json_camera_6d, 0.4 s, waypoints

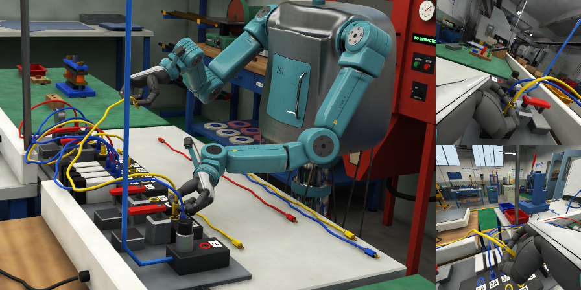R -221 -102 1748, -18 89 -43, -98 -11 19, 2, tips 19 35 106, 19 58 107, 6 45 63. L -99 148 1486, -75 49 -44, -61 -25 76, 3, tips 20 -34 107, 18 -58 109, 7 -45 64. Base. Camera 633, 6 -96 -28
{"right": {"position": [-0.221, -0.102, 1.748], "rotation": [-0.117, -0.452, -0.885, -0.976, -0.113, 0.187], "gripper": 0.002, "thumb": [0.019, 0.035, 0.106], "index": [0.019, 0.058, 0.107], "middle": [0.006, 0.045, 0.063]}, "left": {"position": [-0.099, 0.148, 1.486], "rotation": [-0.261, -0.837, -0.481, -0.605, -0.247, 0.757], "gripper": 0.003, "thumb": [0.020, -0.034, 0.107], "index": [0.018, -0.058, 0.109], "middle": [0.007, -0.045, 0.064]}, "base": [0.000, 0.000, 0.000]}

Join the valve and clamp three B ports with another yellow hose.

{"right": {"position": [-0.222, -0.102, 1.748], "rotation": [-0.117, -0.452, -0.884, -0.976, -0.113, 0.186], "gripper": 0.000, "thumb": [0.020, 0.045, 0.100], "index": [0.020, 0.049, 0.102], "middle": [0.006, 0.044, 0.064]}, "left": {"position": [-0.102, 0.156, 1.490], "rotation": [-0.263, -0.835, -0.483, -0.604, -0.247, 0.757], "gripper": 0.000, "thumb": [0.020, -0.052, 0.096], "index": [0.022, -0.040, 0.097], "middle": [0.007, -0.045, 0.064]}, "base": [0.000, 0.000, 0.000]}
